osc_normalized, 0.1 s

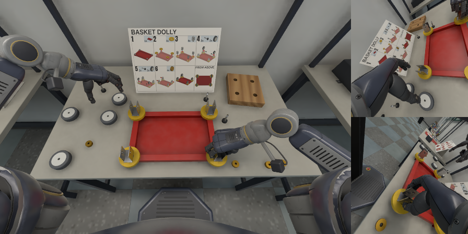R 280 -158 69, 2 2 -100, -2 100 2, 27, tips 15 24 124, 24 65 124, 7 66 124, -10 43 55, -22 42 51. L 462 255 192, 0 0 -100, -58 82 0, 89, tips 15 5 124, 24 -99 126, 7 -99 126, -10 -40 66, -21 -39 59. Base. Head 0 57. Camera 99 1 599, 54 0 -84, 0 -100 0

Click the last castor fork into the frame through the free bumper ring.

[0.000, 0.000, 0.000, 0.000, 0.000, 0.000, 0.75, 0.007, 0.013, -0.019, 0.001, -0.008, -0.007, 0.005, -0.007, -0.007, 0.000, 0.000, 0.000, 0.000, 0.000, 0.000, 0.000, 0.000, 0.000, 0.000, 0.000, 0.000, -0.85, 0.000, 0.000, 0.000, 0.000, 0.000, 0.000, 0.000, 0.000, 0.000, 0.000, 0.000, 0.000, 0.000, 0.000, 0.000, 0.000, 0.000, 0.000, 0.000, 0.000]
